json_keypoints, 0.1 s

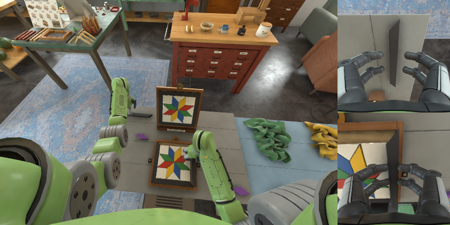R 309 -118 51, 0 0 -100, 0 -100 0, 17, tips 19 -17 131, 18 16 131, -18 16 131, -18 -17 131. L 589 316 48, -1 0 -100, 100 -3 -1, 40, tips 19 28 131, 18 -28 131, -18 -28 131, -18 28 131. Base. Camera 104 7 797, 55 5 -83, 9 -100 0
{"right": {"points": [309.1, -117.3, 171.0, 309.4, -99.1, 50.9, 309.3, -136.3, 51.0], "thumb": [19.0, -17.5, 130.8], "index": [18.4, 15.7, 131.1], "middle": [-18.4, 15.9, 131.0], "ring": [-18.4, -17.2, 131.4]}, "left": {"points": [589.9, 315.5, 168.2, 619.4, 314.6, 48.0, 559.0, 316.6, 48.4], "thumb": [18.5, 28.2, 130.8], "index": [18.4, -28.2, 130.6], "middle": [-18.4, -28.1, 130.7], "ring": [-18.4, 28.2, 130.8]}, "base": [0.0, 0.0, 0.000]}

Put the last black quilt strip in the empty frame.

{"right": {"points": [309.6, -117.1, 169.4, 309.8, -106.2, 49.3, 309.8, -128.8, 49.4], "thumb": [18.9, -12.4, 128.3], "index": [18.4, 6.2, 126.7], "middle": [-18.4, 6.5, 126.7], "ring": [-18.4, -6.8, 126.2]}, "left": {"points": [589.5, 315.1, 164.7, 617.6, 314.3, 44.5, 559.8, 316.2, 44.9], "thumb": [18.5, 25.2, 130.8], "index": [18.4, -25.7, 130.6], "middle": [-18.4, -25.7, 130.7], "ring": [-18.4, 25.8, 130.8]}, "base": [-0.2, 0.0, 0.000]}
